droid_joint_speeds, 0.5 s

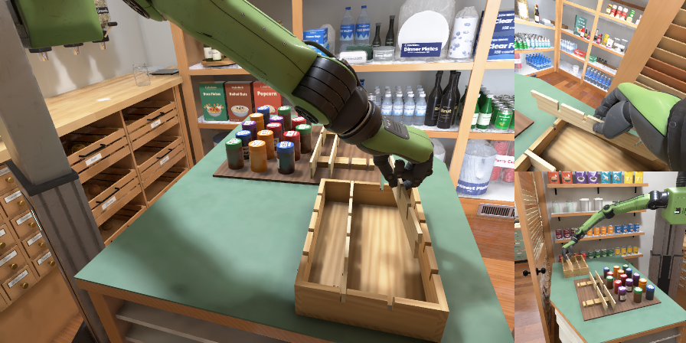R joints -44 78 43 19 128, 257 -793 1018, 29 5 -95, 54 -83 12, 0, tips 16 39 124, 24 53 125, 7 53 125, -10 41 57. Torso joints 871. Base. Camera -224 -965 1293, 61 65 -46, 70 -71 -8

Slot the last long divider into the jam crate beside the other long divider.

[-0.14, -0.05, -0.14, 0.12, 0.17, 1.00, 0.000, 0.000, 0.000, 0.000, 0.000, 0.000, 0.000, 0.000, 0.000, 0.000, 0.000, 0.000, 0.000, 0.000, 0.000, 0.000]
